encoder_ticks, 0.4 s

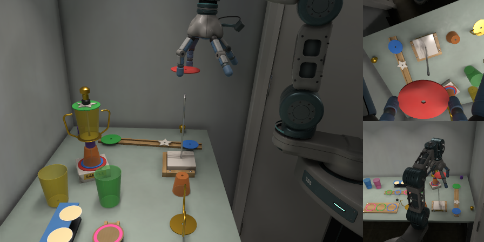R joints 39 -1 -4 89 5 95 -53, 422 -292 362, 1 0 -100, 98 18 1, 160, tips 0 -126 136, 130 0 132, 0 76 159, -76 0 159. Torso joints 586. Base. Camera 746 456 553, -31 -86 -41, -95 31 5
2493,2034,2002,3058,2103,3131,1444,160,0,-126,136,130,0,132,0,76,159,-76,0,159,586,0,0,2048

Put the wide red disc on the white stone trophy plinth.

2492,2035,2003,3052,2099,3139,1448,160,0,-126,136,130,0,132,0,75,159,-75,0,159,586,0,0,2048
